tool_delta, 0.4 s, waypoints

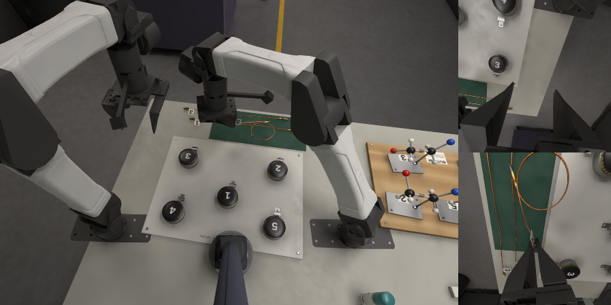R 10 568 444, 0 100 0, 14 0 -99, 8. L -221 474 360, -7 100 -5, -99 -7 10, 75. Camera 626, 0 85 52, 100 0 0

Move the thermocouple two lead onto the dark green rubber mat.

R497482539497502485492 L500500500500500500500
